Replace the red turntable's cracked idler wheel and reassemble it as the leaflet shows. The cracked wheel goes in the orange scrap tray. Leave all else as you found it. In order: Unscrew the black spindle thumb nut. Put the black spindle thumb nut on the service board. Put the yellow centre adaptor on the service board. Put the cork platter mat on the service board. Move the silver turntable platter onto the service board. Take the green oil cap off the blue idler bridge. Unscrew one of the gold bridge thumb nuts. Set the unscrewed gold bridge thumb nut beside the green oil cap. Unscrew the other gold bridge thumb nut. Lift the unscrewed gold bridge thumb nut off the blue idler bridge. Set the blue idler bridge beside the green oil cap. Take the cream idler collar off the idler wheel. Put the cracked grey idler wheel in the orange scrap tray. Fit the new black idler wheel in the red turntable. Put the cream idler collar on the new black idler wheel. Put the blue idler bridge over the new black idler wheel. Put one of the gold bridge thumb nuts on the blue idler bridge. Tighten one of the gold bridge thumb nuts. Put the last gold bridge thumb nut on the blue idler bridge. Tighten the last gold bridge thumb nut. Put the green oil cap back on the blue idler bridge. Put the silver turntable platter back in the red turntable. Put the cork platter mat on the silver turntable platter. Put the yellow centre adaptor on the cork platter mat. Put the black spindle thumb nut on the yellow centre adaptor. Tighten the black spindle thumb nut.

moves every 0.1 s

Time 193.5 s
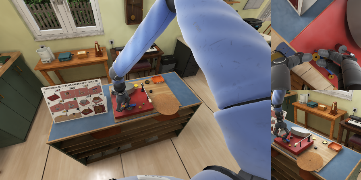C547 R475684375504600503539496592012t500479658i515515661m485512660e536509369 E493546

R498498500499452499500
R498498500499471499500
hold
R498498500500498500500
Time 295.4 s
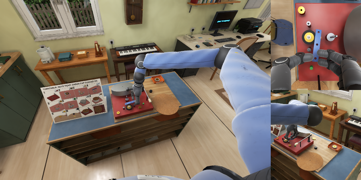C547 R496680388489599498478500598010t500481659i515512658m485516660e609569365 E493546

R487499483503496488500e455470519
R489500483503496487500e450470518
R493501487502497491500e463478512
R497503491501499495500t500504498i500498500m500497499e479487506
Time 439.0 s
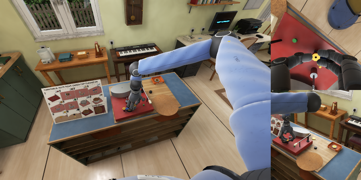C547 R496686379496600500428497430012t500479658i515514660m485514661e599557370 E493546

R500499499498551500500e505513498
R499499499498551501500
R499499499498551501500
R499499499498549500500e503513498
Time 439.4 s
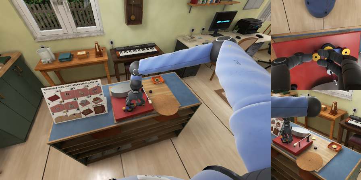C547 R496685379495600500400495498012t500479658i515514660m485514661e601563369 E493546

R499499499498548500500
R499499499499548500500e503511498
R499499499499549500500
R499499499498549501500
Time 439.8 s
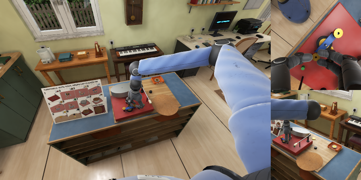C547 R496686379496600501417496556012t500479658i515514660m485514661e601567369 E493546

R499499499498549501500e505511497
R499499499498549500500
R499499499499538500500
R499499499500519500500
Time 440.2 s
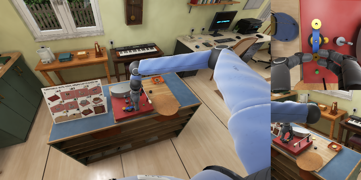C547 R496685379496600500479499598012t500479658i515514660m485514661e602572368 E493546

R499499499500505500500
hold
hold
R499499499500498500500t500503499i500497499m500496498e502495500
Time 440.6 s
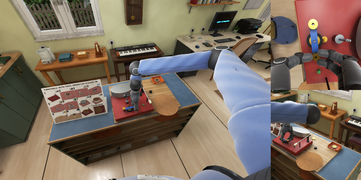C547 R496685379496600500483499599012t500479658i515514660m485514661e602572368 E493546

R499498499500496500500t500501500i500499500m500499500e499486502
R499497499501487500500t500499500i500502500m500501500e497481503
R499497499501477500500t500497500i500503500m500503500e500483502
R500498499501465500500t500496499i500504499m500504499
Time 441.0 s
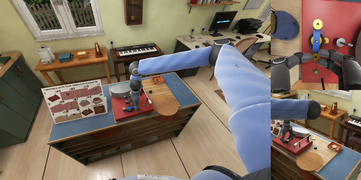C547 R496685379496600500465498594016t500477658i515516660m485516661e601565369 E493546

R500498499502456500500t500494499i500508499m500510499e499489501
R499499498502452500500t500496500i500507500m500508500
R499498499502451500500t500500501m500505500
R499499499502451499500t500502501
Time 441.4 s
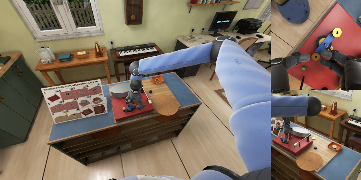C547 R496685379495600500414496552029t500472658i515523660m485524660e600561369 E493546

R499498499502451499500
R499498499502451499500e494484502
R499498499502453500500t500501500e497489501
R499498499502455500500
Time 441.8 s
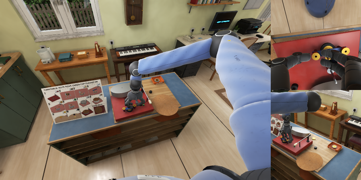C547 R496685379496600501402496482027t500474659i515524660m485524660e598556370 E493546

R500499498501455500500
R499498499502453499500
R499499499502451499500
R499499499502451500500e494488501
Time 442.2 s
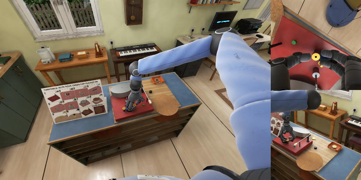C547 R496685379496600500435498424027t500475659i515524660m485524660e597553371 E493546

R499499499502451500500
R500498499502450500500
R499499499502450499500e495487501
R499498499502449499500
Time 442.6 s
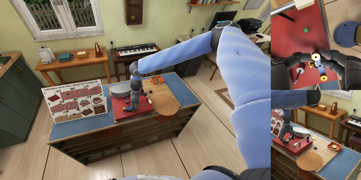C547 R496685379496600500503500400027t500475659i515524660m485524660e594546371 E493546

R499499499502449499500e493484501
R499498499502449500500
R499499498502448500500e492485501
R500498499502449500500
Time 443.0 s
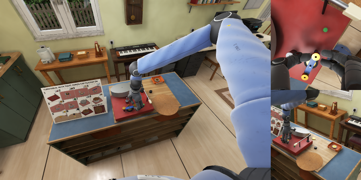C547 R496685379496600500571503429027t500475659i515524660m485524660e590539372 E493546

R499498499502450500500
R499500498502449500500e490485500
R499498499502449499500
R499498499502448499500
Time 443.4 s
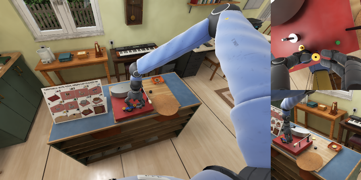C547 R496685379496600500600504496027t500475659i515524660m485524660e585532372 E493546

R499498499502449500500
R500499499502449500500e489484499
R500498499502450500500
R499498499502449500500
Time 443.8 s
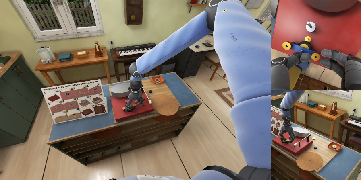C547 R497685379496600500575503566027t500475659i515524660m485524660e580525372 E493546

R499498499502449500500e486485499
R499499499502449499500
R499498499502458499500
R499499499501478500500
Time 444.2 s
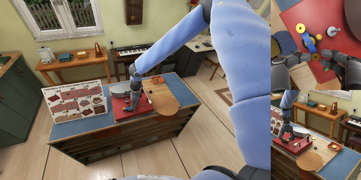C547 R496685379496600500521500598027t500475659i515524660m485524660e573518371 E493546

hold
hold
hold
Rt500505500i500495500m500495500e504506501
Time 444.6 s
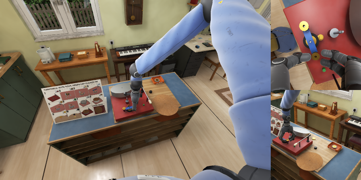C547 R497685379496600500509500600027t500475659i515524660m485524660e574518371 E493546

R499500498e508512502
Ri500495500m500495500e511513502
R500500499500501500500t500498500i500495500m500495500e510512501
R499499500500502500500i500495500m500495500e507510501
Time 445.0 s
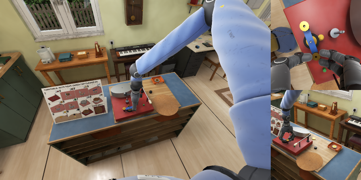C547 R497685379495600500510500599018t500478659i515518660m485518660e577522372 E493546

R499500499500506500500i500495500m500495500
R499499499499523500500i500501500m500495500
R499499498499540500500i500501500m500495500
R499499498498549500500t500503499i500498499m500499499e514518501
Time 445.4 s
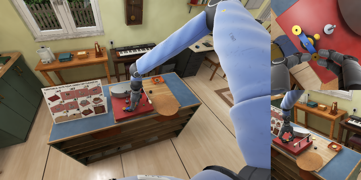C547 R497686379496600500541501591017t500475659i515516660m485513661e581526372 E493546

R498499498498550500500t500506498i500495499m500497498
R499499499498551500500t500509496i500493497m500495496
R499499499499551500500e514517500
R499499499499551500500t500508497i500494497m500493497
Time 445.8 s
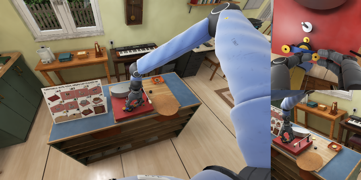C547 R496685379496600500592504540013t500478658i515514660m485513660e586533372 E493546

R499499499498550500500
R499499499498550500500e512518500
R499499499498550500500
R499499499499550500500e511516499
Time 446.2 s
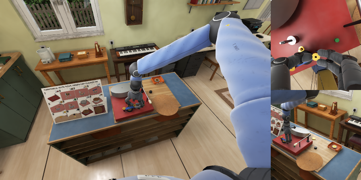C547 R496686379496600500594504467012t500479658i515514660m485513661e591540372 E493546

R500499499499550500500
R499499499498551500500e510516499
R499499499498551500500
R500499499498550500500e507515499
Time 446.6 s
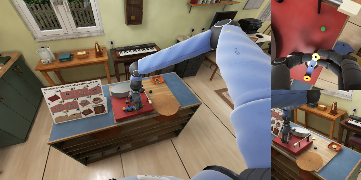C547 R496686379496600500548502412012t500479658i515514660m485514661e594547371 E493546

R500500499498550500500
R499499499498551500500
R500499499498550500500
R500499499498550501500e508513498
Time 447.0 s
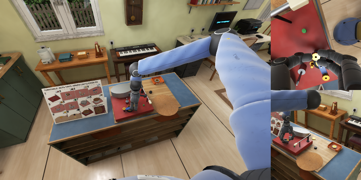C547 R496687379496600500476499403012t500479658i515514660m485514661e597555371 E493546

R499499499498550501500
R500499499498550500500e503507499
R499499499498547500500e500503500
R499499498498546500500
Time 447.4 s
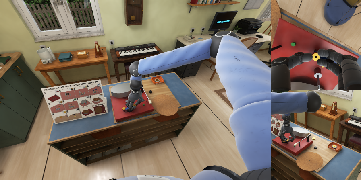C547 R496686379496600500418497443012t500479658i515514660m485514661e598556370 E493546

R499499498498546500500
R499499499498548500500e505513498
R499499498499550501500
R499499498499550501500
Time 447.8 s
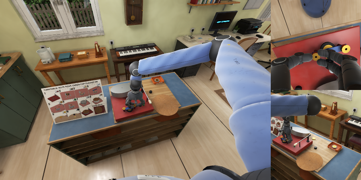C547 R496686379496600501401496510012t500479658i515514660m485514661e600562369 E493546

R499499499498550501500e506514497
R499499499498550500500
R499499499498550500500e503512498
R499500499498550501500
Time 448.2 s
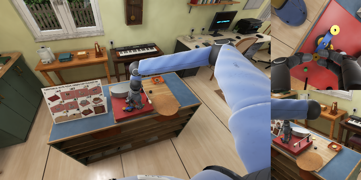C547 R496686379496600500433497574012t500479658i515514660m485514661e601566369 E493546

R499499499498550501500e504512497
R499499499499539500500
R499499499500520500500
R499499499
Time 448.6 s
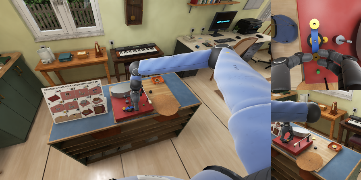C547 R496686379496600500479499598012t500479658i515514660m485514661e602570368 E493546

Rt500505498
Rt500504499m500494497
R499499499500499500500t500502500i500497499m500497499
R499499499500498500500t500501500i500500501m500500501e500492501
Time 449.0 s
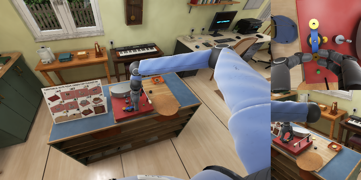C547 R496686379496600500481499598013t500478659i515514660m485514661e602570368 E493546

R499498498500492500500t500499500i500502500m500502500e497481503
R499498498501482500500t500498500i500503500m500503500
R499498499501470500500t500496499i500504499m500504499e497486502
R500499499501460500500t500494499i500508499m500510499
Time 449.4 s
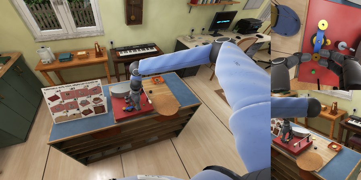C547 R496685379496600500450498587020t500475658i515518660m485518661e601563369 E493546

R499497499502454500500t500497500m500510499
R499498498502452500500t500500501m500506500e498489501
R499498499502451499500m500501500
R499499500502453499500t500502500
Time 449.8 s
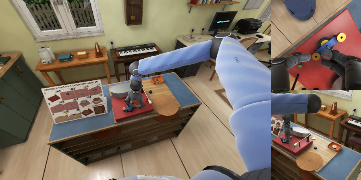C547 R496686379496600500406496534028t500474659i515524660m485525660e599558370 E493546

R499499499502455500500
R500499499502454500500
R499498499502453500500
R499498499502451499500
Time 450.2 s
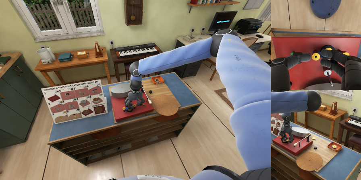C547 R496685379495600501406496466027t500475658i515524660m485525660e598555370 E493546

R499499499502450499500
R499499498502450500500e494488501
R499498499502450500500
R499498499502449500500
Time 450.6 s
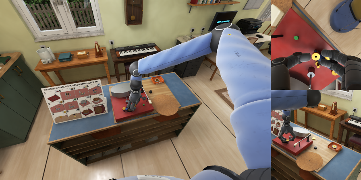C547 R496685379495600500453498412027t500475658i515524660m485525660e596549371 E493546

R499499499502449499500e492486502
R499498499502449499500
R499498499502449500500e492484501
R500500498502449500500
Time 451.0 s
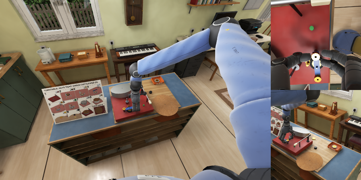C547 R496687379496600500526501403027t500475658i515524660m485525660e592544372 E493546

R500498499503449500500
R499498499502449500500e491485500
R499498499502449499500
R499499499502449499500
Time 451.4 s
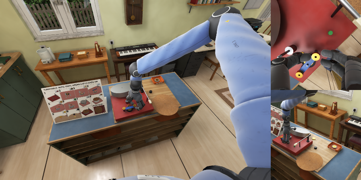C547 R496685379496600500580503440027t500475658i515524660m485525660e588535372 E493546

R499498499502449500500e491485500
R500499499502449500500
R499498499502449500500
R499499498502449500500e487484499
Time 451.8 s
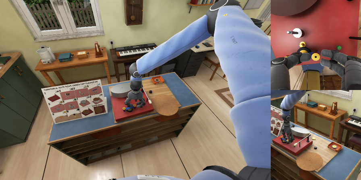C547 R496686379496600500598504520027t500475658i515524660m485525660e583529372 E493546

R499498499502449500500
R499498499502449499500
R499498499502450499500
R500499499502449500500e486485499
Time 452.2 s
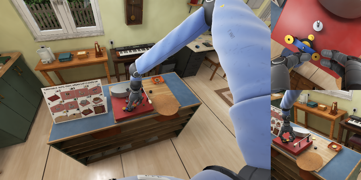C547 R497685379496600500566502575027t500475658i515524660m485525660e577521371 E493546

R500499499502449500500
R499498499502454500500
R499499498501472500500
hold
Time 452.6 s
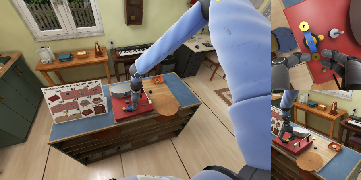C547 R497686379495600500509500600027t500475658i515524660m485525660e571516371 E493546

hold
Ri500499500m500499500
R499499499t500504500i500495500m500495500
R499500499e506511502
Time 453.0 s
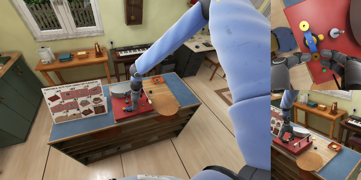C547 R497686379495600500509500600022t500477658i515522660m485522660e571516371 E493546

Rt500504500i500495500m500495500e511514502
R499500499t500498500i500495500m500495500e511514502
R499500499500502500500i500495500m500495500e507509501
R499500499500507500500i500495500m500495500e504507501
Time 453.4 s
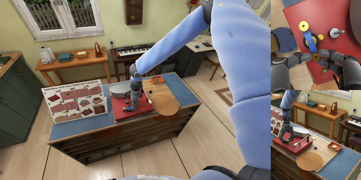C547 R496686379495600500512500599017t500476658i515516660m485516660e575520371 E493546

R499499499500523500500i500499500m500495500
R499499499499540500500i500501500m500495500
R499499498498549500500t500504499i500499499m500499499
R500499498498551500500t500506498i500496498m500497497
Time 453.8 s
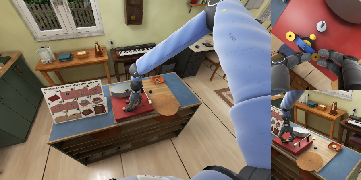C547 R497686379496600500564503577015t500477658i515515660m485514660e580525372 E493546

R499499498498550500500t500508497i500494497m500495496e515518501
R499499499498549500500
R498499499498550500500t500508497i500494498m500495498
R499499499498551500500e513517500
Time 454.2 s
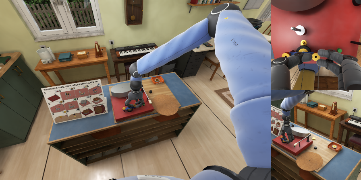C547 R496686379496600500599504514012t500479658i515514660m485513659e586533372 E493546

R499499500498550500500
R499499500499550500500i500493497
R500499499499550500500e510518500
R500499499498550500500
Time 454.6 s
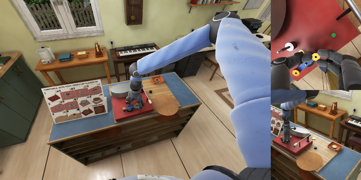C547 R496686379496600501583504444012t500479658i515514660m485513660e590540372 E493546

R500500499498551500500
R500499499498550500500e511518498
R500499499498550500500
R500499499498551501500e509515498
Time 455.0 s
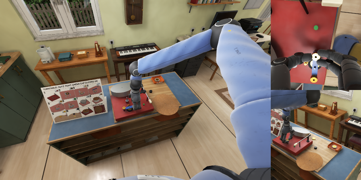C547 R496684379496600500523501403012t500479658i515514660m485513660e594545371 E493546

R500499499498550500500
R500500499498550500500
R500500499498550500500
R500500499498551501500e508515498
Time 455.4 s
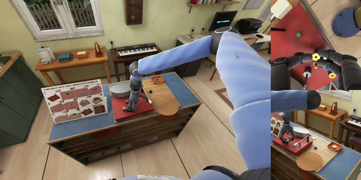C547 R496685379496600500452498413012t500479658i515514660m485513660e597552371 E493546

R500499498498550501500
R499499498498547500500
R500500498498545500500
R499500498499546500500e500503500
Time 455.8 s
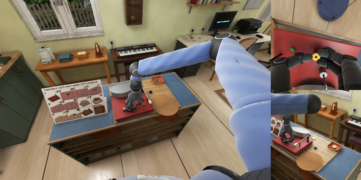C547 R496686379496600500407496464012t500479658i515514660m485514660e599559370 E493546

R499499498499549500500
R499499498498550501500e504510498
R499499498498550501500
R499499499498550501500e506513497
